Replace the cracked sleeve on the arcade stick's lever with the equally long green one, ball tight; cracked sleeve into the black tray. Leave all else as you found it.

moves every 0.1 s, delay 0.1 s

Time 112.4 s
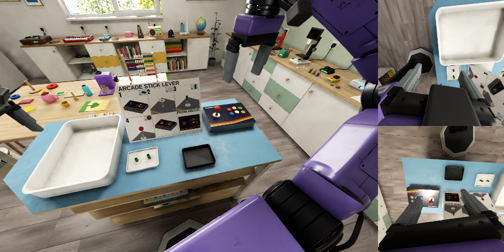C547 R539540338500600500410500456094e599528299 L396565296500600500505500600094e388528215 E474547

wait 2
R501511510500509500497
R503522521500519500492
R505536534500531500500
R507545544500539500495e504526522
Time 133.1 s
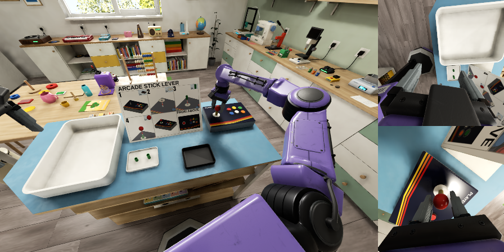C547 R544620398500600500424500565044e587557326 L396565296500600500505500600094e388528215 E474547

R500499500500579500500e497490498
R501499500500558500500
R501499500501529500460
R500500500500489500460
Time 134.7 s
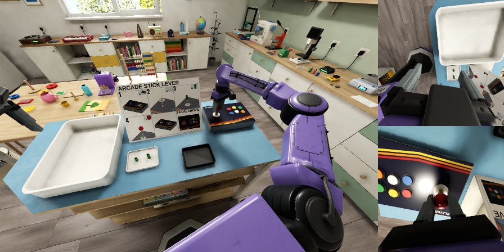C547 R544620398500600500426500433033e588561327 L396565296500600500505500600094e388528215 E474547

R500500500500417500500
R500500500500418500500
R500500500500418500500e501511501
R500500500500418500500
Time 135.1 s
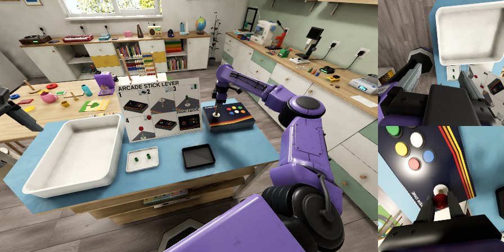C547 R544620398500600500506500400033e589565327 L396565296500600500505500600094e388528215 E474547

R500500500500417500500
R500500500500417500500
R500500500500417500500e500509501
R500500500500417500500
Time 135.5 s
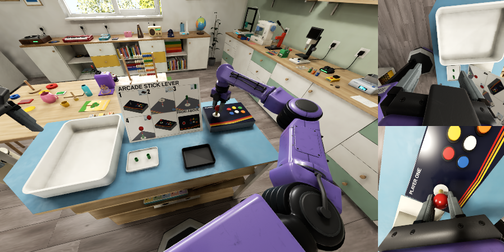C547 R544620398500600500582500443033e589567327 L396565296500600500505500600094e388528215 E474547

R500500500500418500500
R500500500500418500500e500511501
R500500500500422500500
R500500500500442500500
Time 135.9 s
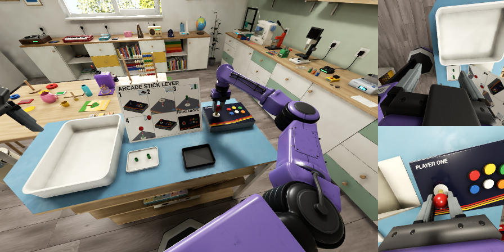C547 R544620398500600500596500528033e589570327 L396565296500600500505500600094e388528215 E474547

R500500500500466500500
hold
hold
hold
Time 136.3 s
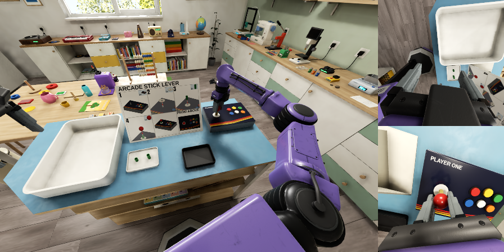C547 R544620398500600500578500563033e589572327 L396565296500600500505500600094e388528215 E474547

hold
R500500500500525500511
R500500500500550500500
R500500500500570500500
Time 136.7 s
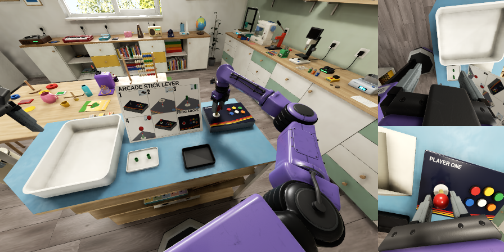C547 R544620398500600500584500554044e589572327 L396565296500600500505500600094e388528215 E474547

R500500500500578500500e501492498
R500500500500581500500
R500500500500582500500e501495498
R500499500500583500500
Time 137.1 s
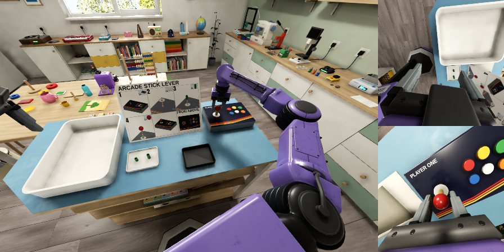C547 R544620398500600500597500474044e589568327 L396565296500600500505500600094e388528215 E474547

R500499500500583500500
R500500500500583500500e500492499
R500500499500582500500
R500500500500582500500
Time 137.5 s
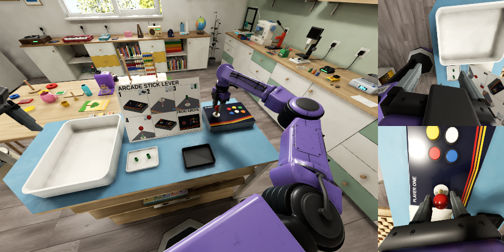C547 R544620398500600500550500413044e589566327 L396565296500600500505500600094e388528215 E474547

R500500500500582500500e499491499
R500499500500582500500
R500499500500583500500e498493500
R500500499500583500500
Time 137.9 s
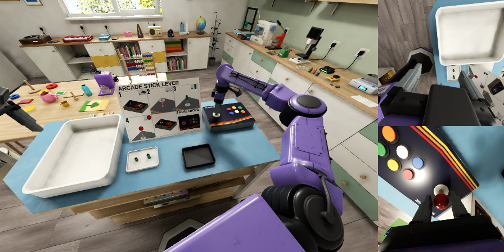C547 R544620398500600500454500411044e589563327 L396565296500600500505500600094e388528215 E474547

R500500500500583500500
R500500500500582500500e498491499
R500500500500582501500
R500500500500582501500
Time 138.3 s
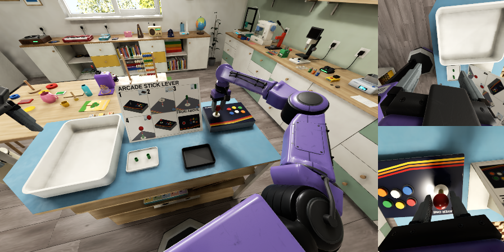C547 R544620398500600500404500470044e588560326 L396565296500600500505500600094e388528215 E474547

R500499500500582501500e497489499
R500499500500583500500
R500499500500583500500e496490499
R500500500500583500500
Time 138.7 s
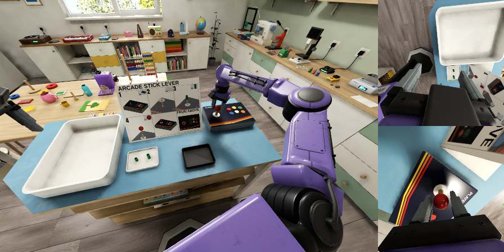C547 R544620398500600500424500565044e587557326 L396565296500600500505500600094e388528215 E474547

R500500500500578500500
R501500500500557500500
R500499500500529500460e500498499
R500499500500489500460
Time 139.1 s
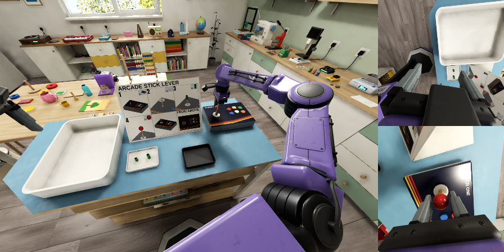C547 R544620398500600500490500600044e585553326 L396565296500600500505500600094e388528215 E474547

R500500500500456500466
R500500500500433500500
R500500500500423500500e505513501
R500500500500419500500
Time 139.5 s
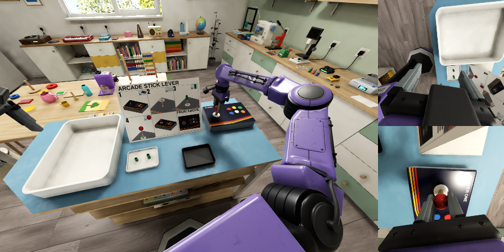C547 R544620398500600500450500586033e586555326 L396565296500600500505500600094e388528215 E474547

R500500500500418500500
R500500500500418500500e504512501
R500500500500418500500
R500500500500418500500
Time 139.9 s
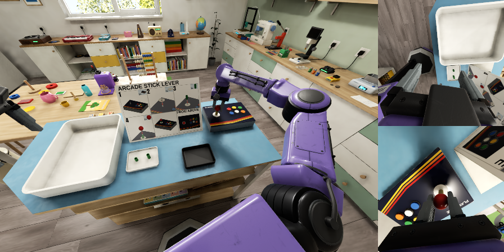C547 R544620398500600500401500516033e588558326 L396565296500600500505500600094e388528215 E474547

R500500500500417500500e502512502
R500500500500417500500
R500500500500417500500
R500500500500417500500
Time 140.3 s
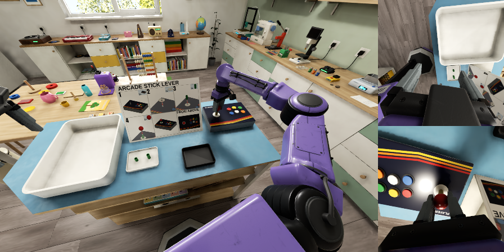C547 R544620398500600500426500433033e589562327 L396565296500600500505500600094e388528215 E474547

R500500500500417500500e501510501
R500500500500418500500
R500500500500418500500
R499500500500418500500e501509500
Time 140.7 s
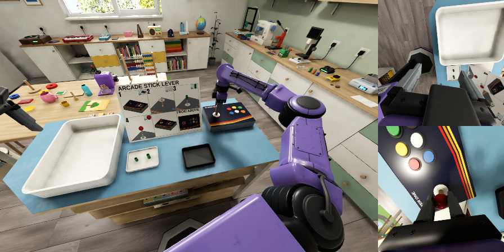C547 R544619398500600500506500400033e589564327 L396565296500600500505500600094e388528215 E474547

R499500500500417500500
R499499500500417500500
R500499500500417500500e501510500
R500499500501418500500
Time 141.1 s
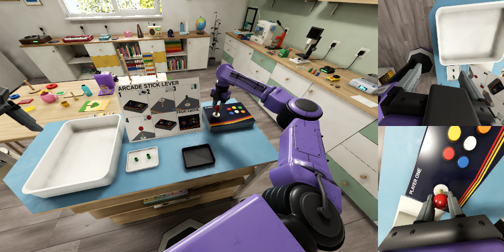C547 R544620398500600500582500443033e589567327 L396565296500600500505500600094e388528215 E474547

R500499500500418500500
R500498500500418500500e501508499
R500498499500422500500
R500499499500442500500
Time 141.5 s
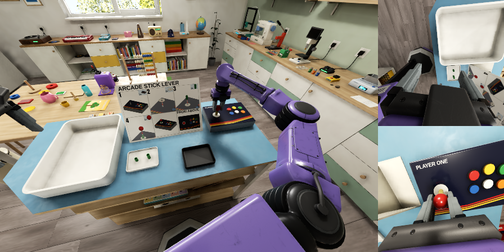C547 R544619398500600500596500528033e589569327 L396565296500600500505500600094e388528215 E474547

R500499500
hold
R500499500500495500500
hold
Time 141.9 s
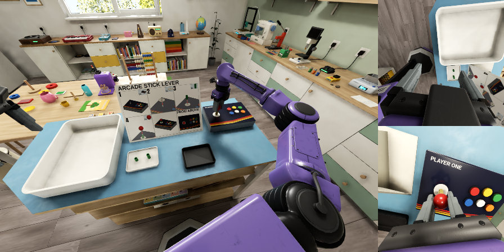C547 R544619398500600500579500562033e589570327 L396565296500600500505500600094e388528215 E474547

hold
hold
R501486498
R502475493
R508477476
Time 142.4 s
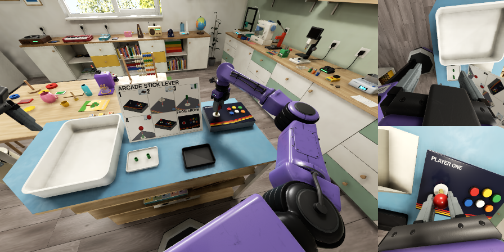C547 R544618398500600500578500563033e589570327 L396565296500600500505500600094e388528215 E474547

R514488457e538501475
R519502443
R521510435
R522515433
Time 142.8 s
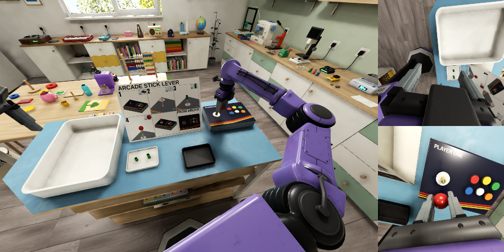C547 R547612390500600501578499563035e599569321 L396565296500600500505500600094e388528215 E474547

R521516432
R521517431
R521517431
R521522433e533507447
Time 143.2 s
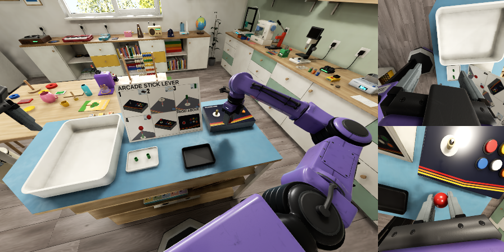C547 R554617367500600501578499563033e613572307 L396564296500600500505500600094e388528215 E474547

R519528437e529505446
R515537449e521503454
R511544462e514502466
R506543478
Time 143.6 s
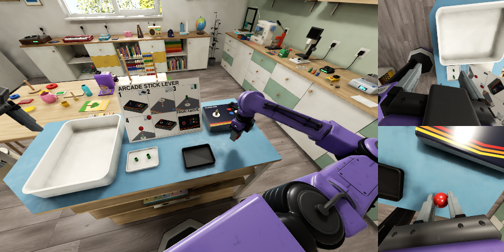C547 R560624350500600501578499563033e622574291 L396565296500600500505500600094e388528215 E474547

R503538489
R501525496
hold
hold
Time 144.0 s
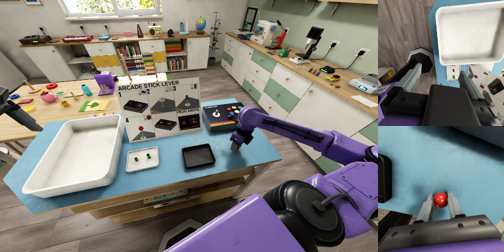C547 R562638342500600500578500563033e624575286 L396565296500600500505500600094e388528215 E474547

hold
hold
hold
R500502500
R500505500
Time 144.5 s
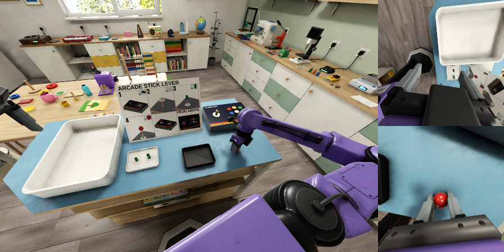C547 R562639342500600500578500563033e624575286 L396565296500600500505500600094e388528215 E474547

R500507500
R500508500
R500500500
hold
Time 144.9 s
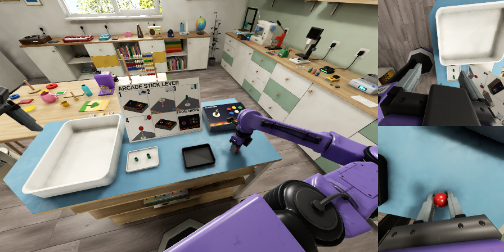C547 R562640342500600501578500563033e624575287 L396565297500600500505500600094e388528215 E474547

hold
hold
hold
hold
R500500500500500500511
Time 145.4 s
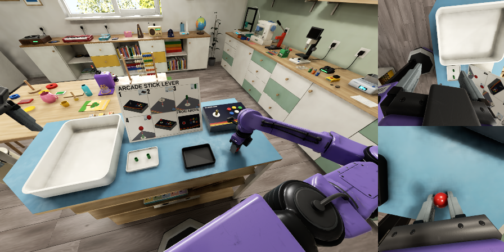C547 R562640342500600500578500563033e624575286 L396565296500600500505500600094e388528215 E474547

hold
hold
R500491499
R500477499
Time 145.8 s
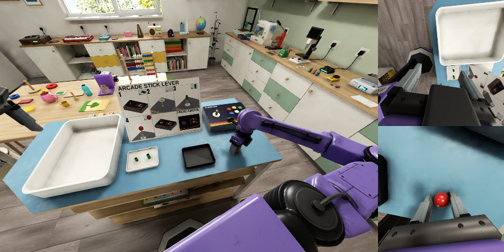C547 R562640342500600500578500563044e624575286 L396565296500600500505500600094e388528215 E474547

R499460503
R497446509
R493446523500500500497
R488454539
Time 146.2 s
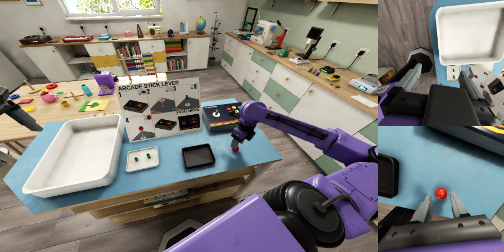C547 R561628343500600500578500563042e624575286 L396565296500600500505500600094e388528215 E474547

R483466553
R480476562
R478482566
R478485568500500500497
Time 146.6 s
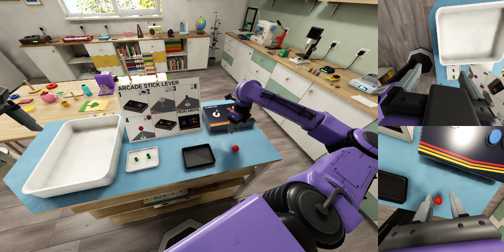C547 R557617359500600500578500563041e618573299 L396565296500600500505500600094e388528215 E474547

R478486568
R478487569e454493546
R478488567e450496544
R479490563
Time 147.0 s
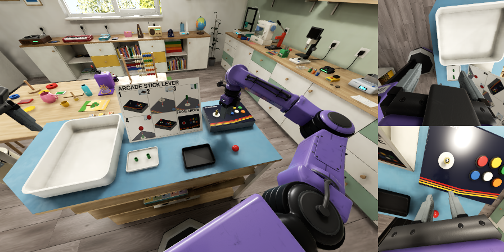C547 R550613381500600499578501563038e605570316 L396565296500600500505500600094e388528215 E474547

R483498551
R488510536
R494514521
hold
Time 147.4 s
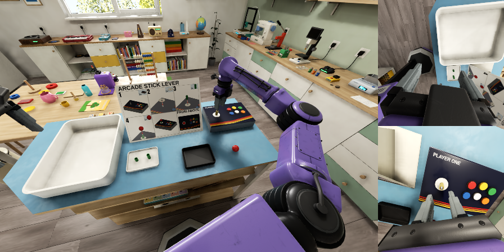C547 R545613396500600499578501563038e591570326 L396565296500600500505500600094e388528215 E474547

R500506504
hold
hold
hold
